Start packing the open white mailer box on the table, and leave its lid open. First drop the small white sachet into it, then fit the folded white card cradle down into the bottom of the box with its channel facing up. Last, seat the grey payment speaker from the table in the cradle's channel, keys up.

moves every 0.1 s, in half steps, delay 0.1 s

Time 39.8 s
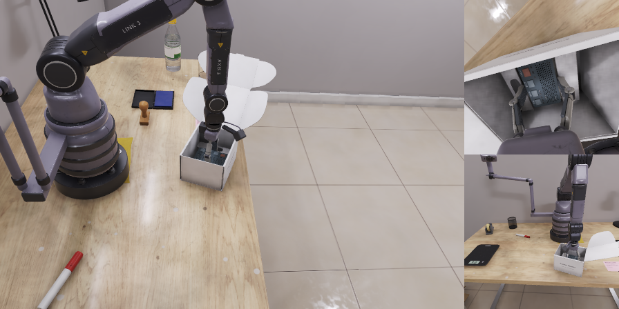C543 R499675439500600500473500404061

hold
hold
hold
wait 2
R500480500
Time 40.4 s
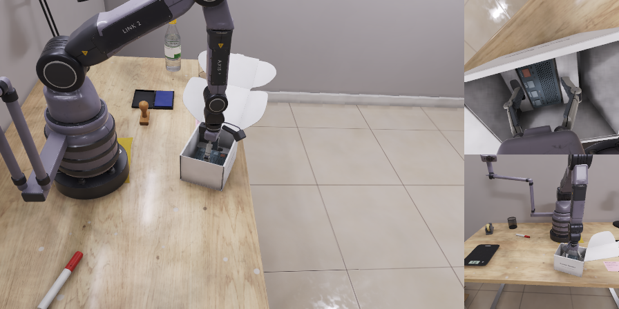C543 R499675439500600500473500404069

R500456500
R500432500
R498414500500500500505
R494402496
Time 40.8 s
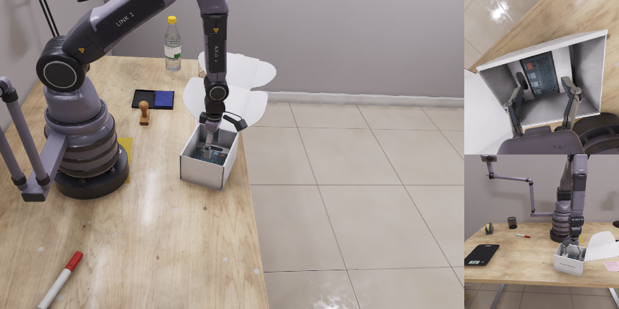C543 R500661439500600500473500404069

R490400493500500500512
R483404487
R479412485500500500508
R481434487
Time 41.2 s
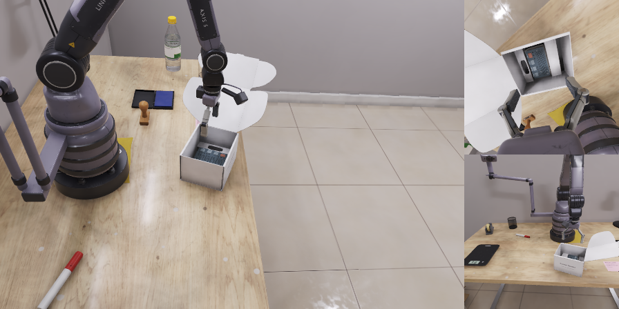C543 R496640436500600500473500404084

R487456491
R494478496
hold
hold
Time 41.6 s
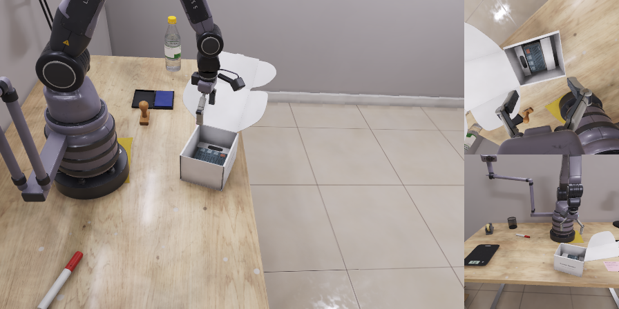C543 R495634435500600500473500404085

hold
hold
hold
hold
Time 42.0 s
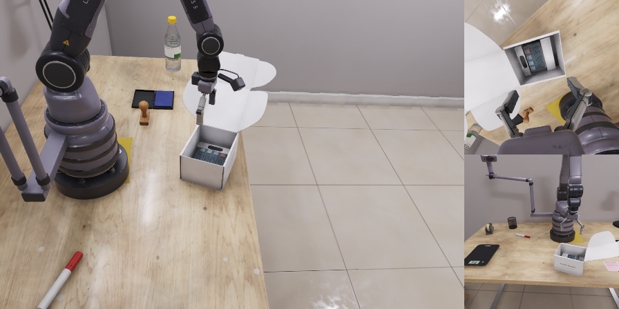C543 R495634435500600500473500404085

hold
hold
hold
hold
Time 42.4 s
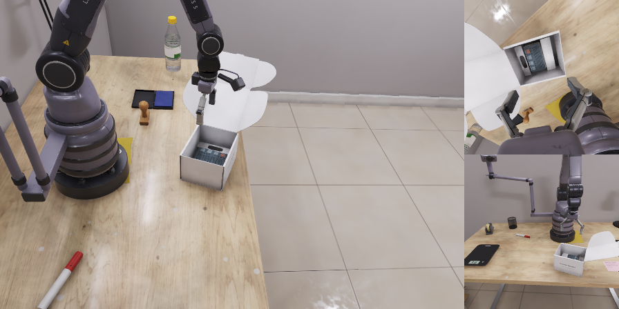C543 R495635435500600500473500404085

done
